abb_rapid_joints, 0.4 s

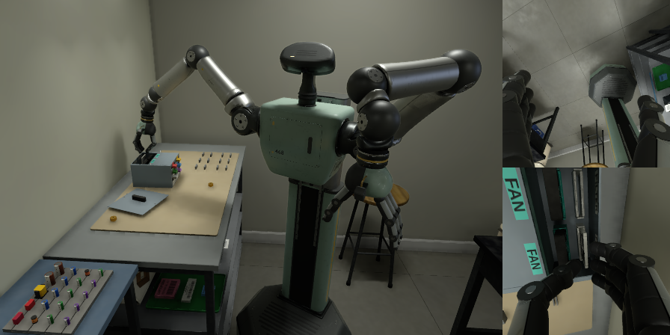R joints 5 135 -84 89 -4 37 146, 129 -822 158, 11 -16 -98, 55 -81 19, 10, tips 0 -15 145, 23 13 147, 0 13 146, -23 13 147. L joints -24 142 34 100 -79 45 -139, 495 341 330, 0 0 -100, 0 -100 0, 126, tips 0 76 145, 23 -74 147, 0 -74 147, -23 -74 147. Torso joints 692. Base. Camera 1139 472 718, -77 -50 -39, -55 83 2
T_ROB_R: MoveAbsJ [5.4,134.7,-84.5,88.5,-4.4,37.0,146.1], vmax, fine, tool0;
T_ROB_R: g_MoveTo 10.3;
T_ROB_R: Set_thumb [0.0,-15.4,145.0];
T_ROB_R: Set_index [23.0,13.0,146.7];
T_ROB_R: Set_middle [0.0,12.6,146.4];
T_ROB_R: Set_ring [-23.0,13.0,146.9];
T_ROB_L: MoveAbsJ [-24.0,141.9,34.4,99.8,-78.6,44.8,-138.7], vmax, fine, tool0;
T_ROB_L: g_MoveTo 126.1;
T_ROB_L: Set_thumb [0.0,75.7,144.9];
T_ROB_L: Set_index [23.0,-74.1,146.5];
T_ROB_L: Set_middle [0.0,-74.1,146.5];
T_ROB_L: Set_ring [-23.0,-74.1,146.5];
Set_torso [692.2];
Set_base [0.0,0.0,0.0];

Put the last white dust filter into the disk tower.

T_ROB_R: MoveAbsJ [9.8,135.4,-95.4,86.4,-1.5,42.0,142.2], vmax, fine, tool0;
T_ROB_R: g_MoveTo 9.9;
T_ROB_R: Set_thumb [0.0,-14.3,145.0];
T_ROB_R: Set_index [23.0,13.5,146.7];
T_ROB_R: Set_middle [0.0,13.0,146.3];
T_ROB_R: Set_ring [-23.0,13.1,146.9];
T_ROB_L: MoveAbsJ [-24.1,141.9,34.4,99.8,-78.5,44.8,-138.6], vmax, fine, tool0;
Set_base [-0.1,-0.1,0.0];
